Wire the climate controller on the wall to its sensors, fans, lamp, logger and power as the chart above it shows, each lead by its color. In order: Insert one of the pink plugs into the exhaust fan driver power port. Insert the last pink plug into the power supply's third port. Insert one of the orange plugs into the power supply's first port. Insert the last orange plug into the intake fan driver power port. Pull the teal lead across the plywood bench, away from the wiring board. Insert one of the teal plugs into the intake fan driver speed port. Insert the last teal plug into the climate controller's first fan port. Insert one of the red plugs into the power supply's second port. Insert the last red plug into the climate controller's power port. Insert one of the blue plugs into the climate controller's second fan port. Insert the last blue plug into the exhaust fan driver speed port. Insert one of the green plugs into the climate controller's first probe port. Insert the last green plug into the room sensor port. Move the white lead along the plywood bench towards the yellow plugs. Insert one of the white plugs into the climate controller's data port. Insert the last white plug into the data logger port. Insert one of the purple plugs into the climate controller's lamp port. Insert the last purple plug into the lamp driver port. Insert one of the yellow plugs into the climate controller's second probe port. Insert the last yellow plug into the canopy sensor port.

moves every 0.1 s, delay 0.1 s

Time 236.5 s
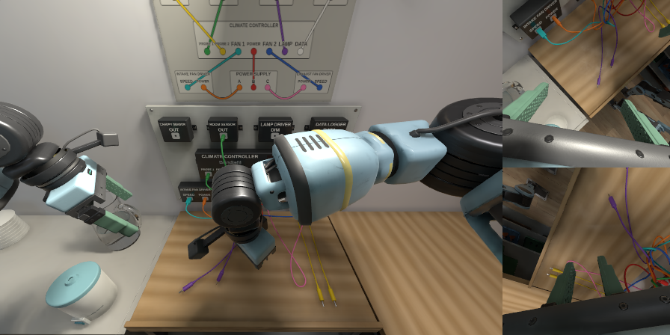C534 R499598305513598513429500570035e568522300 L433570316530593521558500419110e367563265 E500534

R475524496508472495500
R475524495509471495500
R473524495509471496500e469505498
R473524496510471498500
R473525500510472499500
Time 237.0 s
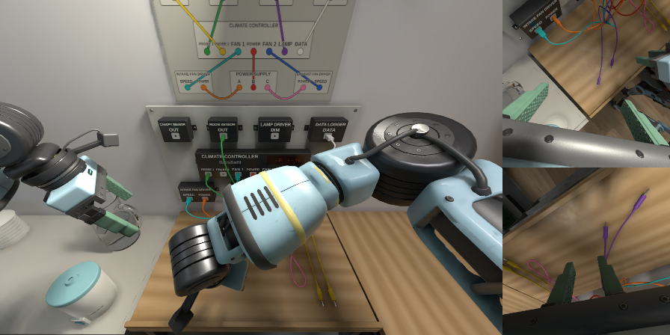C534 R486609302511594533404501529035e550527301 L433570316530593521558500419110e367563265 E500534

R479530509508478500500
R486532520505485500500
R493527523
R498518519501498501500
R500508510
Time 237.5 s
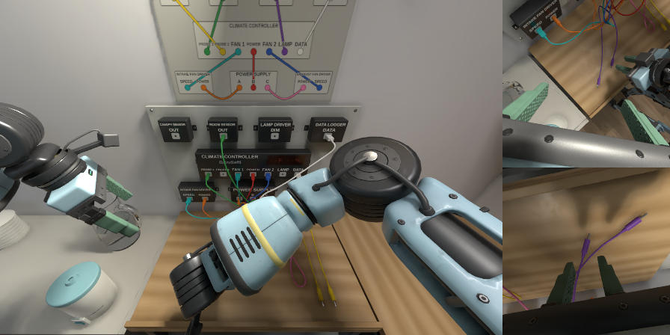C534 R476625310498589545400501494035e542535301 L433570316530593521558500419110e367563264 E500534

R501502503
hold
hold
R501510502498500500497
R501520504497500499500
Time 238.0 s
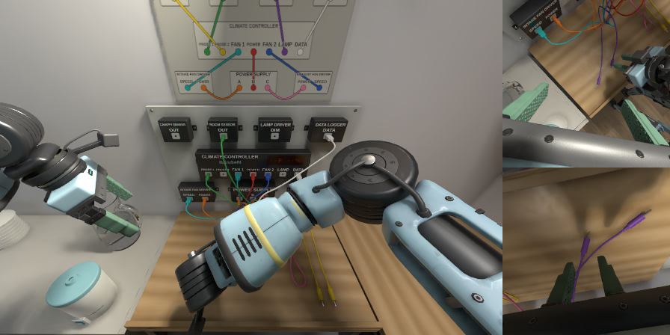C534 R477627311497589545400500494033e542537301 L433570316530593521558500419110e367563265 E500534

R501524505497500499500e498515501
R500520504498500500500e497512500
R500517504e501513501
R501513504e503515501
R501509503
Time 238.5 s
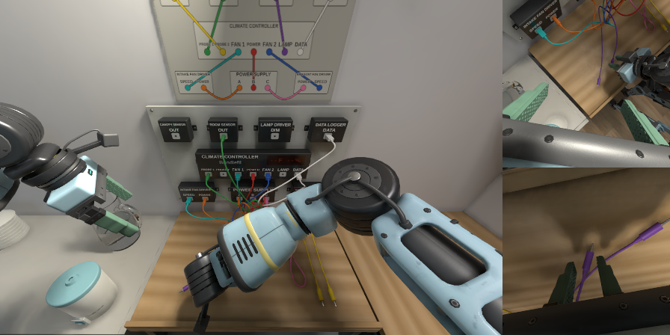C534 R477638313498591542400501494032e542544302 L433570316530593521558500419110e367563265 E500534

hold
hold
hold
hold
hold
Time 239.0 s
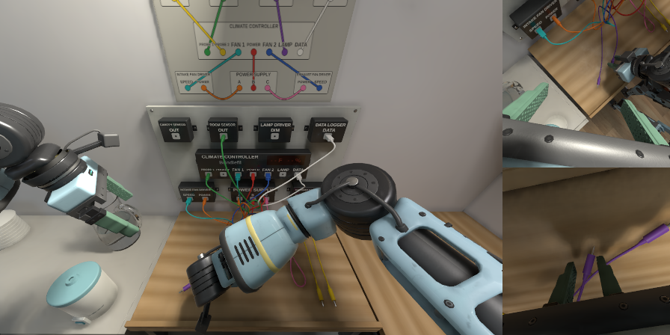C534 R477639314498591542400500494032e542547302 L433570316530593521558500419110e367563265 E500534

R500500500500500500468
hold
hold
hold
R500498498
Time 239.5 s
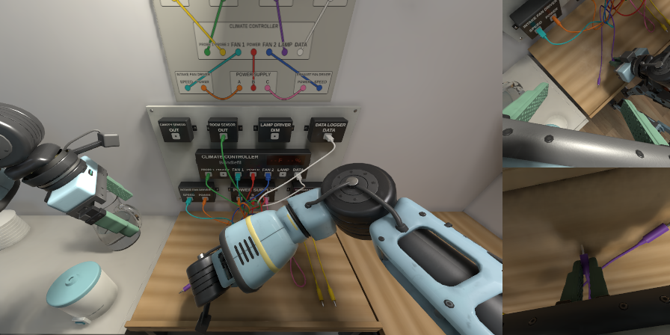C534 R477639314498591542400500494011e542547302 L433570316530593521558500419110e367563265 E500534

R500491492
R501486486
R501485485
R501488487
R500493493
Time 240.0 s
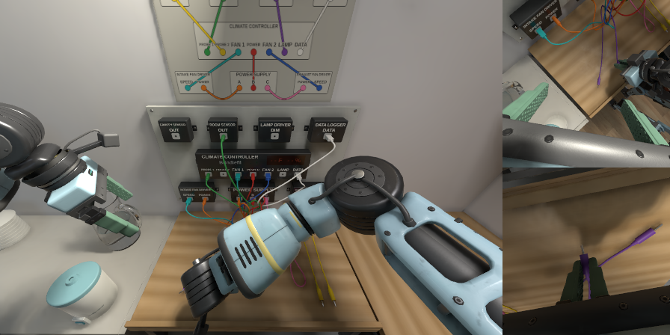C534 R477634309498591542400500494011e543544302 L433570316530593521558500419110e367563265 E500534

hold
R500500500
hold
R500498498
R501491492500501500500
R503482485499505500500
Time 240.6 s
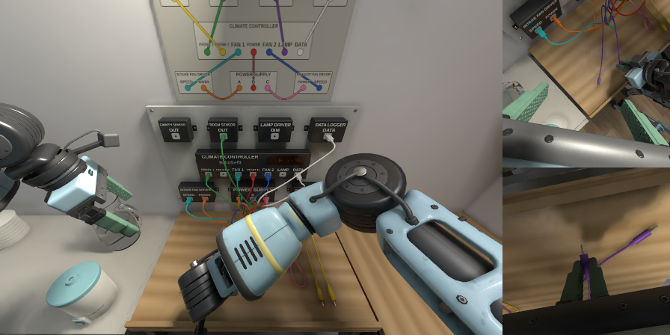C534 R478632307498591542400500494011e543542302 L433570316530593521558500419110e367563265 E500534

R508475480496513500500
R512473480494521500500
R514477488493526501500e508491501
R515482494492529502500e509494501
R515485497492531502500
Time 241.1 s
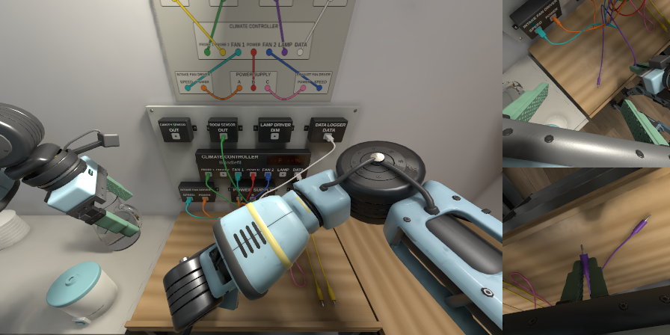C534 R482620299508594534402500522010e545537302 L433570316530593521558500419110e367563265 E500534

R514485497493531503500
R514486496493530504500
R513485496494530505500
R513485497495530506500e520495501
R512484497495530506500
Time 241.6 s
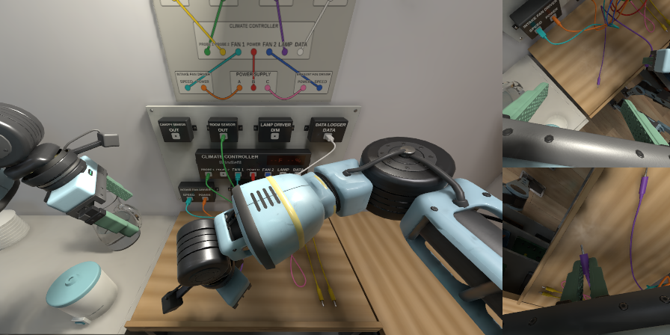C534 R489612297515598515430500571010e554536303 L433570316530593521558500419110e367563265 E500534

R512484498497529507500
R512485499499530508500
R511484500500530508500
R511485501500530508500
R511486502501530508500e526492496
